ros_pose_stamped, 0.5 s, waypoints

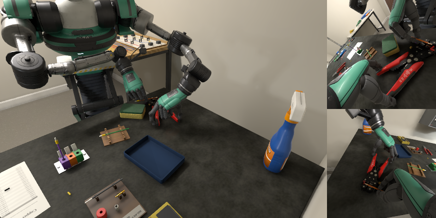R 344 187 24, 2 38 -93, 99 -15 -4, 0, tips 15 39 124, 16 54 125, 7 44 66, -10 42 59, -22 41 53. L 520 206 18, 2 -3 -100, 23 97 -2, 91, tips 23 9 123, 24 -97 125, 6 -97 125, -10 -41 61, -21 -40 56. Base. Camera 1059 -67 457, -76 36 -54, 43 90 0
right_pose: {position: {x: 0.3439, y: 0.1875, z: 0.0239}, orientation: {x: -0.748, y: -0.635, z: -0.134, w: 0.139}}
right_gripper: {position: 0.0000}
right_thumb: {thumb_x: 0.0154, thumb_y: 0.0389, thumb_z: 0.1241}
right_index: {index_x: 0.0163, index_y: 0.0540, index_z: 0.1251}
right_middle: {middle_x: 0.0066, middle_y: 0.0438, middle_z: 0.0659}
right_ring: {ring_x: -0.0102, ring_y: 0.0415, ring_z: 0.0586}
right_little: {little_x: -0.0216, little_y: 0.0408, little_z: 0.0530}
left_pose: {position: {x: 0.5204, y: 0.2060, z: 0.0184}, orientation: {x: 0.118, y: 0.993, z: -0.013, w: 0.009}}
left_gripper: {position: 0.0913}
left_thumb: {thumb_x: 0.0231, thumb_y: 0.0090, thumb_z: 0.1231}
left_index: {index_x: 0.0237, index_y: -0.0973, index_z: 0.1247}
left_middle: {middle_x: 0.0059, middle_y: -0.0973, middle_z: 0.1248}
left_ring: {ring_x: -0.0095, ring_y: -0.0406, ring_z: 0.0614}
left_little: {little_x: -0.0208, little_y: -0.0396, little_z: 0.0558}
base: {forward: 0.0000, left: 0.0000, turn_left: 0.000}

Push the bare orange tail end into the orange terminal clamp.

right_pose: {position: {x: 0.3436, y: 0.1842, z: 0.0246}, orientation: {x: -0.748, y: -0.635, z: -0.134, w: 0.139}}
right_gripper: {position: 0.0004}
right_thumb: {thumb_x: 0.0155, thumb_y: 0.0450, thumb_z: 0.1219}
right_index: {index_x: 0.0171, index_y: 0.0484, index_z: 0.1233}
right_middle: {middle_x: 0.0066, middle_y: 0.0438, middle_z: 0.0658}
right_ring: {ring_x: -0.0104, ring_y: 0.0417, ring_z: 0.0584}
right_little: {little_x: -0.0212, little_y: 0.0407, little_z: 0.0529}
left_pose: {position: {x: 0.5205, y: 0.2066, z: 0.0180}, orientation: {x: 0.115, y: 0.993, z: -0.013, w: 0.008}}
left_gripper: {position: 0.0948}
left_thumb: {thumb_x: 0.0160, thumb_y: 0.0083, thumb_z: 0.1242}
left_index: {index_x: 0.0237, index_y: -0.1018, index_z: 0.1259}
left_middle: {middle_x: 0.0058, middle_y: -0.1017, middle_z: 0.1257}
left_ring: {ring_x: -0.0095, ring_y: -0.0406, ring_z: 0.0650}
left_little: {little_x: -0.0210, little_y: -0.0395, little_z: 0.0593}
base: {forward: 0.0001, left: -0.0001, turn_left: 0.000}
